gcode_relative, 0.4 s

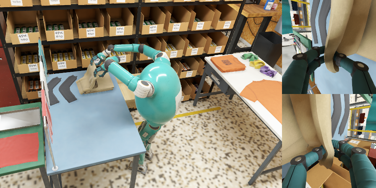R 674 -154 960, 57 51 -64, 48 43 77, 4, tips 0 -11 145, 12 10 146, -12 9 146. L 553 -9 964, 58 51 -63, -48 -41 -78, 2, tips 0 12 144, 12 -8 146, -12 -7 146. Base. Camera -352 1499 2279, 22 -73 -65, -92 -37 10

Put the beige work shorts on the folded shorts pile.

T1 G91 G1 X-12.2 Y-10.8 Z-14.7 A0.0 B0.0 C0.0 S0.0
T2 G91 G1 X-12.5 Y-10.3 Z-14.9 A0.1 B-0.4 C0.0 S0.0
